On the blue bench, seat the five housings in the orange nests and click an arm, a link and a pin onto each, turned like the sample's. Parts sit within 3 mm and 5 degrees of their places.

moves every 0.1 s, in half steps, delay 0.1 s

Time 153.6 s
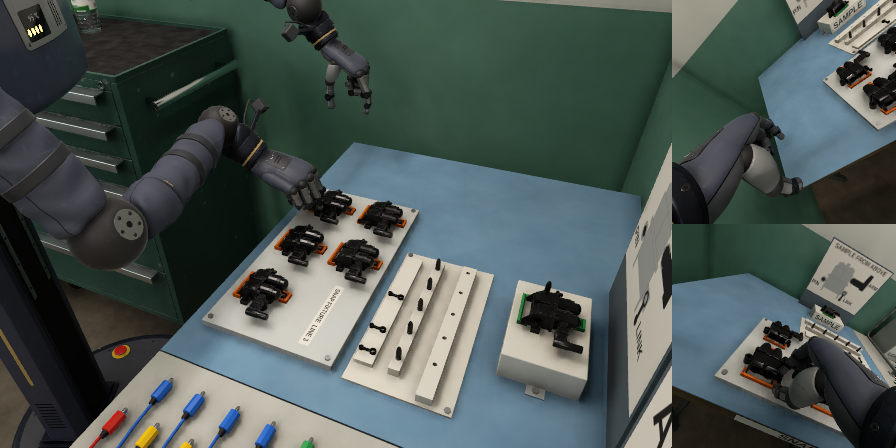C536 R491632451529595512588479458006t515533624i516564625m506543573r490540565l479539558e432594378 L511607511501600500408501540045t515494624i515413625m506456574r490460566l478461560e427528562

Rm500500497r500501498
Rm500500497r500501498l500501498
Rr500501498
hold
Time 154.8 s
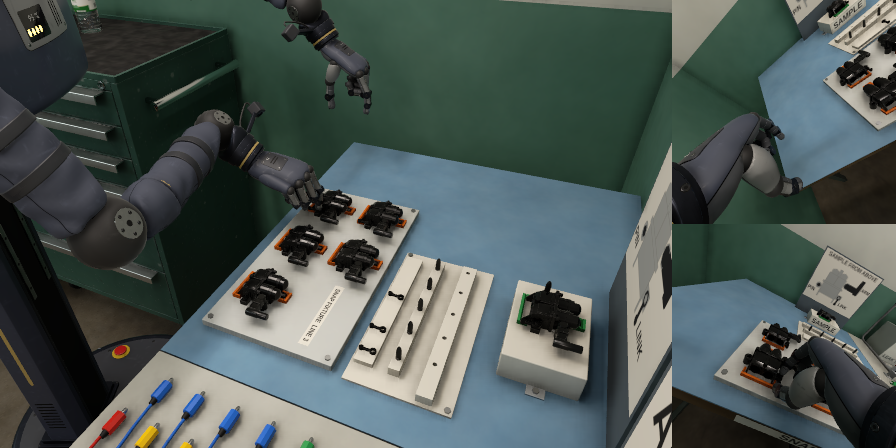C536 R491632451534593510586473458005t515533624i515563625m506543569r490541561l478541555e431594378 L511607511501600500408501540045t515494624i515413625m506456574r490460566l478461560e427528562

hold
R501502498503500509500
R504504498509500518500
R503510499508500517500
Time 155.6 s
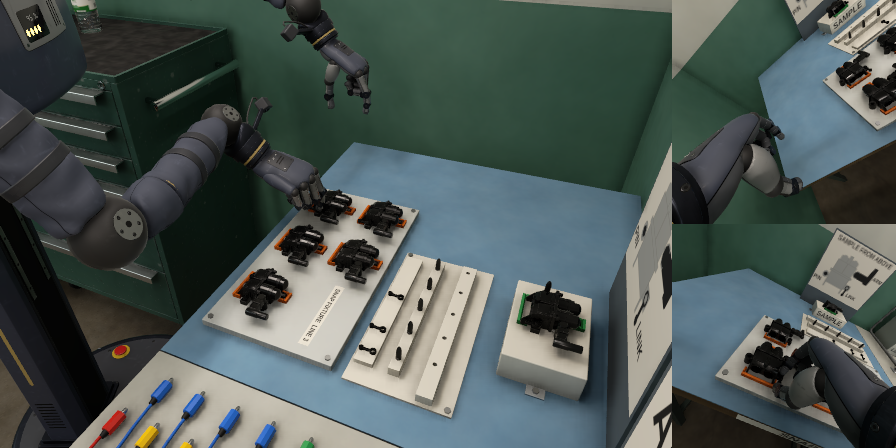C536 R491632451525596515588483456005t516534624i515564625m506543569r490541561l478541555e432594378 L510607510501600500408501540045t515494624i515413625m506456574r490460566l478461560e427528562

R499530497
R498530499500500507500
hold
hold
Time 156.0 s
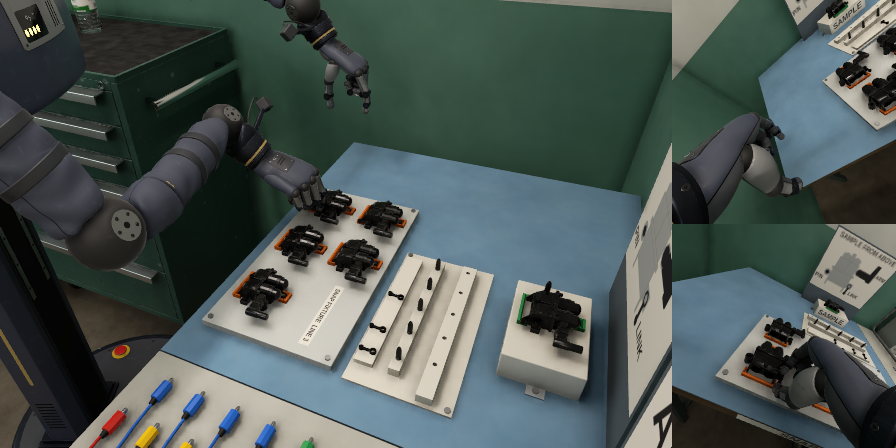C536 R491632451524596516589485456005t515533624i515564624m506543569r490541561l478541555e432594377 L510607510501600500408501540045t515494624i515413625m506456574r490460566l478461560e427528562

R498514499t500502500i500498500
R498500499t500499500i500499500
R498496499t500498500i500501500
R498494499t500497500i500502500
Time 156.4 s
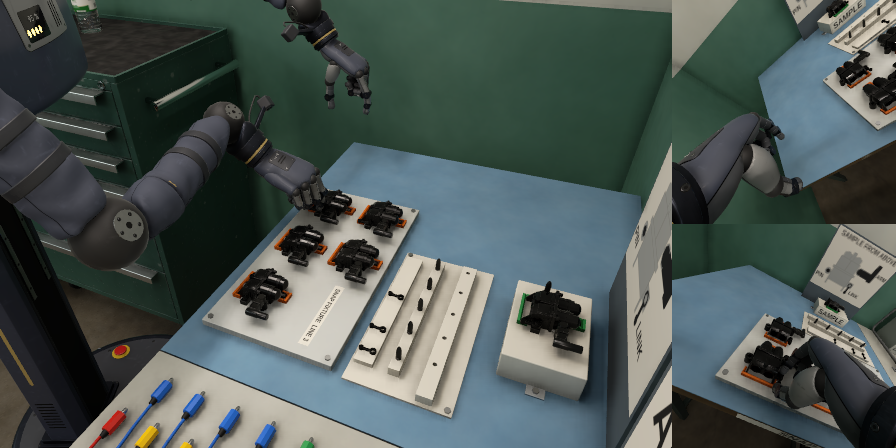C536 R491632451522596515589487457007t515532624i515565625m506543569r490541561l478541555e432594377 L511607511501600500408501540045t515494624i515413625m506456574r490460566l478461560e427528562

Rt500498500
hold
Rt500497500m500500502r500500502l500500501
Rt500497500l500500502
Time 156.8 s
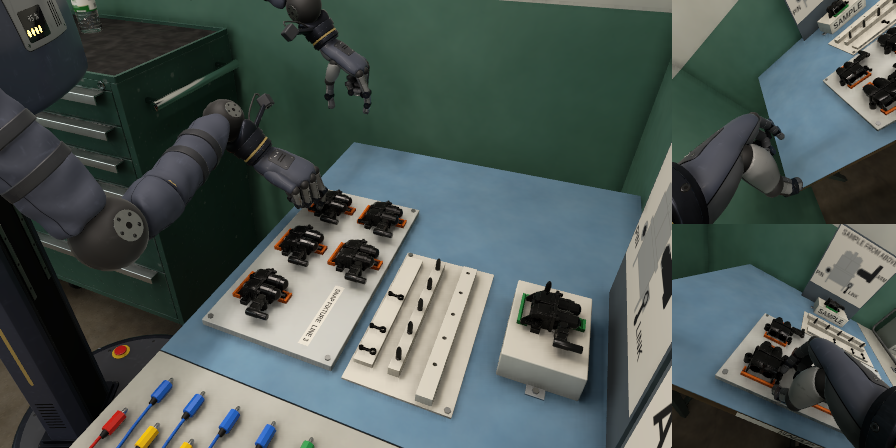C536 R491631451522596515589487457010t515530624i515566625m506543569r490541561l478541555e432594377 L511607511501600500408501540045t515494624i515413625m506456574r490460566l478461560e427528562

R502494497m500500502r500499503
R508468484m500500502r500499503l500500502
R519446465499502497500t500499500m500500502r500500502e519486472
R540456430m500500502r500500502e521482444
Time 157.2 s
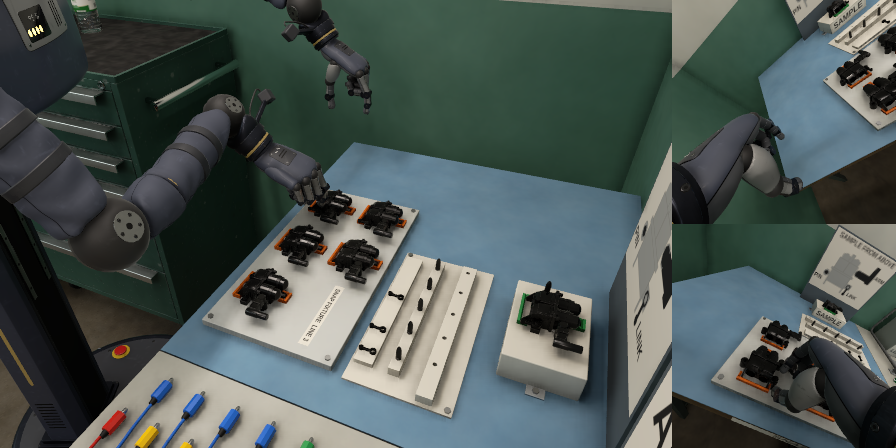C536 R494624446523596515589486456013t515527624i515566625m506543572r490540565l478540558e434592374 L511607511501600500408501540045t515494624i515413625m506456574r490460566l478461560e427528562

R556482400498504496500m500500502l501499501e512482421
R564496384498504496500e505480411
R565500382498504496500e501478413
R565500382498504496500m500501501l500499501e499474420
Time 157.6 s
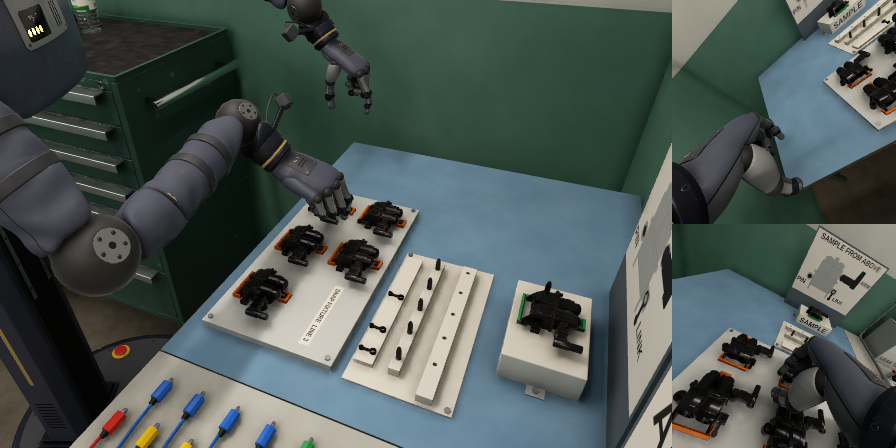C536 R506623424525596513587483454013t515527624i515566625m506543573r490540566l479540559e436588357 L511607510501600500408501540045t515494624i515413625m506456574r490460566l478461560e427528562

R564500384498504496500e496472425
R564500384498504496500e494470431
R562506387498504496500e494472441
R550522408498504496500
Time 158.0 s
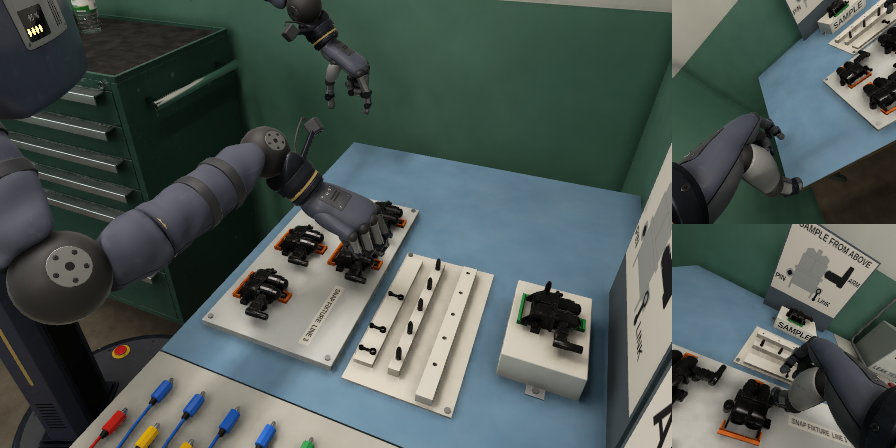C536 R522624397528595510585480451013t515527624i515566625m506544574r490540566l478539560e435582342 L511607510501600500408501540045t515494624i515413625m506456574r490460566l478461560e427528562

R535534437
R516526470
R504508491
hold
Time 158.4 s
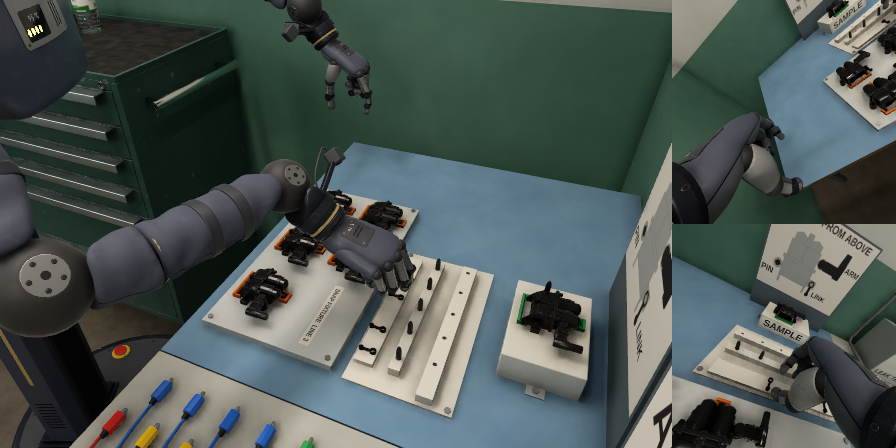C536 R525628391529595510585479451013t515527624i515566625m506544574r490540566l478539560e434581339 L511607511501600500408501540045t515494624i515413625m506456574r490460566l478461560e427528562

hold
R503510507498502499500
R505518513
R505522513500502500500
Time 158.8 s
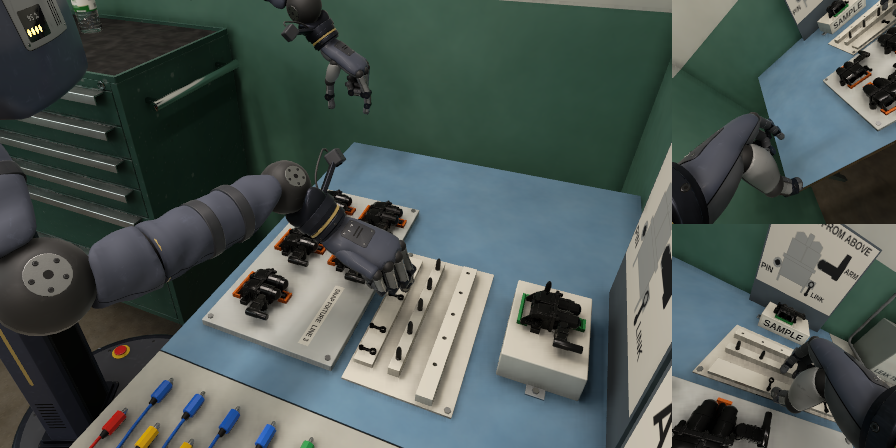C536 R526630393529595509584479450013t515527624i515566625m506544574r490540566l478539560e434582341 L511607510501600500408501540045t515494624i515413625m506456574r490460566l478461560e427528562

R504520508
R499518504
R499512502
R498508499
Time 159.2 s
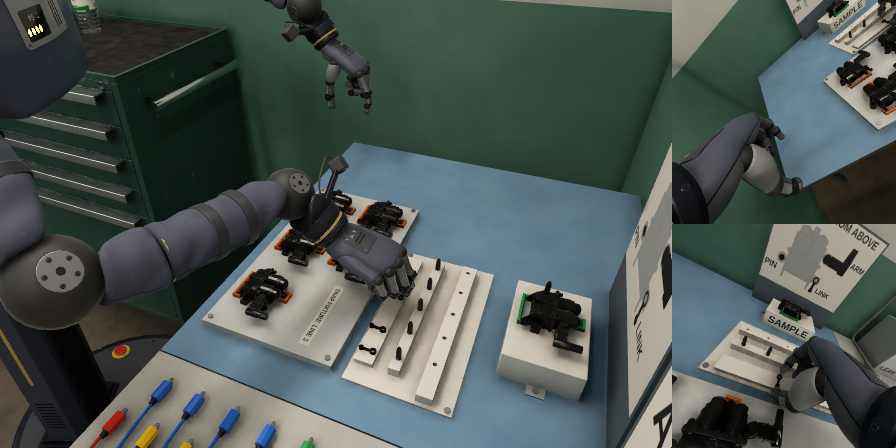C536 R526633393529595509584479450013t515527624i515566625m506544574r490540566l478539560e434583343 L511607510501600500408501540045t515494624i515413625m506456574r490460566l478461560e427528562

hold
hold
Rt500504500i500498500
R500500500t500505500i500497500
Rt500505500
